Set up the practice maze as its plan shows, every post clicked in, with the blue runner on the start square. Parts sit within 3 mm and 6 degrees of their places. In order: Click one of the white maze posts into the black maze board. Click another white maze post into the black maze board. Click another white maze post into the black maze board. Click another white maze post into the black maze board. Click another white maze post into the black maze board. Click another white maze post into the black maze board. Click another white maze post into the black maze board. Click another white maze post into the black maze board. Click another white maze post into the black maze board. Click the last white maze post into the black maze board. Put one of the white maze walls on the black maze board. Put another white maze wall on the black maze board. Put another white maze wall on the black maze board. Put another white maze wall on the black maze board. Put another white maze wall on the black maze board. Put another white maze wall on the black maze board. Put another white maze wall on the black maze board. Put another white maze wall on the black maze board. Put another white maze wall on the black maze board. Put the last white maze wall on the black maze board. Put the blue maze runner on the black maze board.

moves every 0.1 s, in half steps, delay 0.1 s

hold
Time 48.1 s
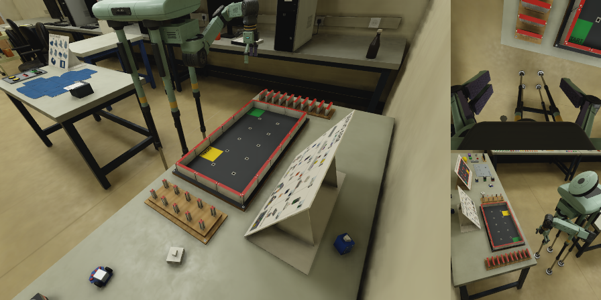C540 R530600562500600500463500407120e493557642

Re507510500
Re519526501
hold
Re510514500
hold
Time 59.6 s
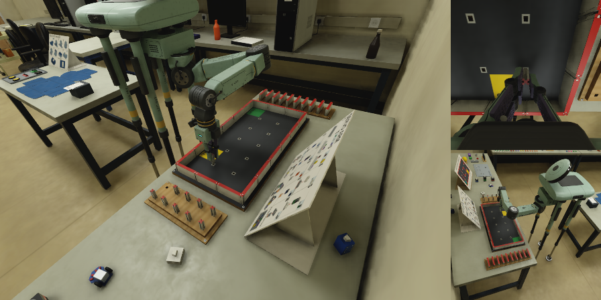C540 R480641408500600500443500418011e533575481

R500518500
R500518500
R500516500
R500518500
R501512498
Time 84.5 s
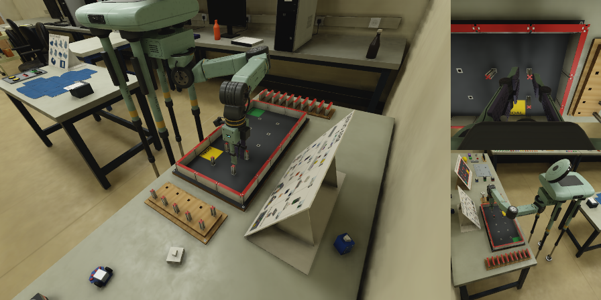C540 R503632390500600501443500418025e531575476

R443502380
R444502378
R447502385
R450502394
R463508419
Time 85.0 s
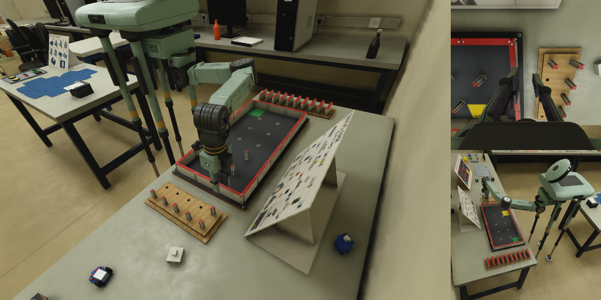C540 R489632359499600501443500418025e513577445

R479518449
R494520477
R500512493
hold
hold
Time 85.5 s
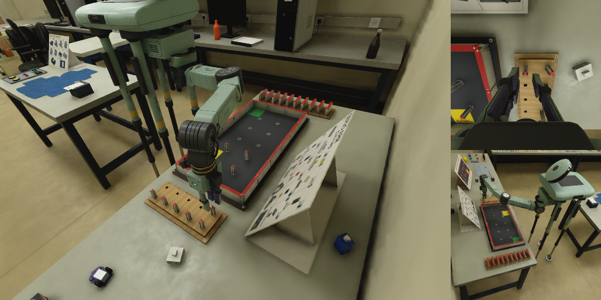C540 R483635347500600500443500418025e502579435

R500502500
hold
hold
R500514500
R500530500
R502540501
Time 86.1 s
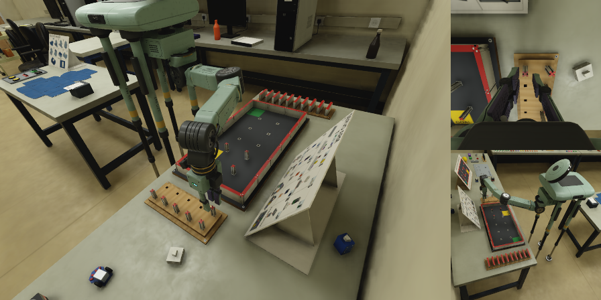C540 R483636347500600500443500418025e503580435

R502534501500500500475
R500522500
hold
hold
hold
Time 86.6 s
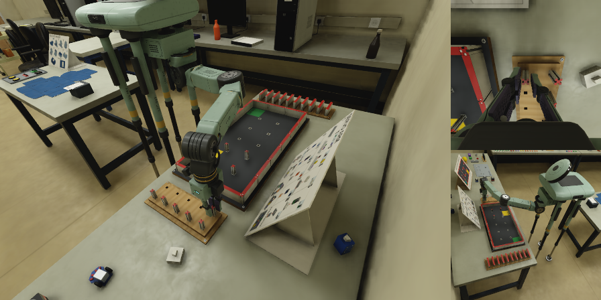C540 R483643347500600500443500418015e503583435

hold
hold
hold
hold
R500496500
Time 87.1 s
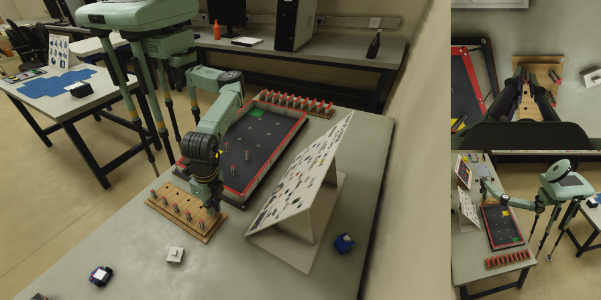C540 R483643347500600500443500418011e503583435

R500490500
R500476500
R501462503
R505434518
R511418541
